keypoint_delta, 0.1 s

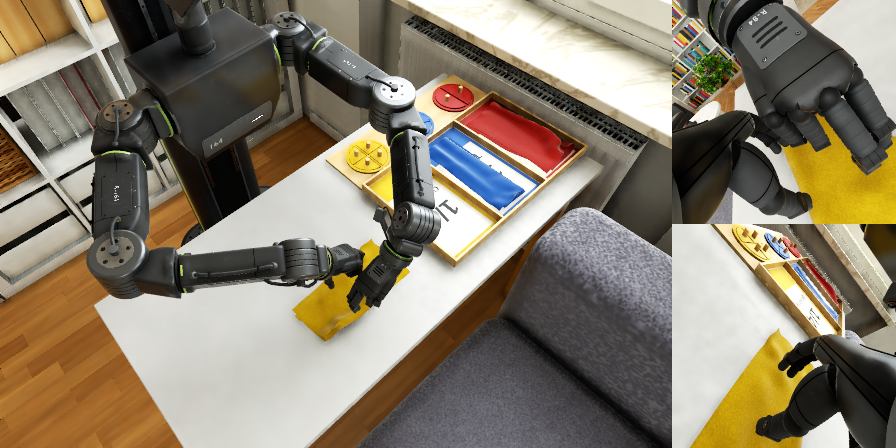R -28 882 501, 6 100 -4, 72 -2 69, 54, tips 12 6 105, 20 72 105, 5 73 105, -8 34 56, -18 33 50. L 21 883 453, -7 100 4, 72 2 69, 54, tips 13 -6 104, 20 -73 105, 5 -73 105, -8 -34 55, -18 -33 50. Base. Camera 926, -4 81 58, 100 5 0

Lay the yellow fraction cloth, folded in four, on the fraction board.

R500508500497500497504500503t500500500i500500500m500500500r500500500l500500500 L500507501t500500500i500500500m500500500r500500500l500500500 B500500500
